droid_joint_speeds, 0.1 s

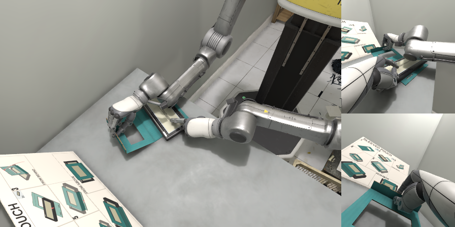R joints 18 6 0 74 -31 -12 46, 781 -297 60, 71 4 -70, 70 -16 70, 0, tips 18 46 130, 18 58 134, 7 49 68, -11 47 60. L joints 40 22 -69 92 39 -27 45, 553 -146 6, -21 -53 -82, -77 61 -20, 0, tips 27 -85 102, 31 -118 131, 6 -44 69, -11 -41 64. Torso joints 773. Base. Camera 848 131 725, -33 -42 -84, -68 72 -10

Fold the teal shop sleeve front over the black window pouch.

[-0.11, 0.06, -0.16, 0.34, 0.04, -0.23, 0.02, 1.00, 0.000, 0.000, 0.000, 0.000, 0.000, 0.000, 0.000, 0.000, 0.000, 0.000, 0.000, 0.000, 0.00, 0.00, 0.00, 0.01, -0.01, 0.00, 0.00, 1.00, 0.000, 0.000, 0.000, 0.000, 0.000, 0.000, 0.000, 0.000, 0.000, 0.000, 0.000, 0.000, 0.000, 0.000, 0.000, 0.00]
